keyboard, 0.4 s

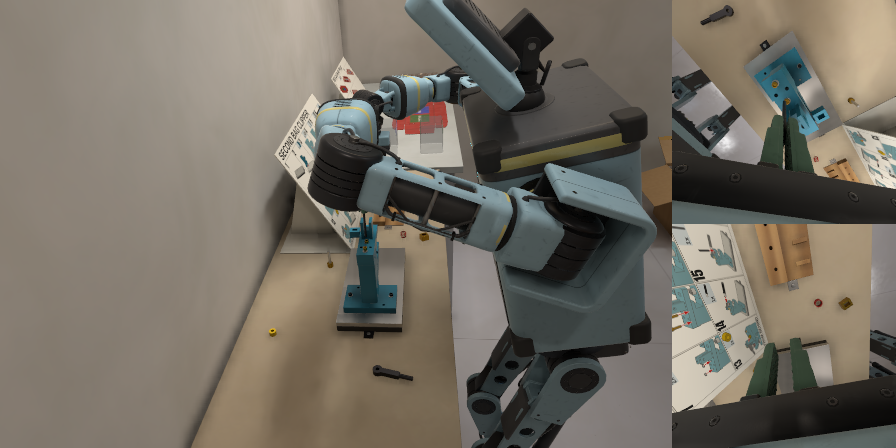R 40 630 1317, 0 100 0, 99 0 -15, 16. L 3 548 975, 1 100 0, -58 1 81, 5. Base. Camera 851, -6 52 86, 99 11 0

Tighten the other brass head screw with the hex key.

L> a1 r4 s8 q45 j1 x4
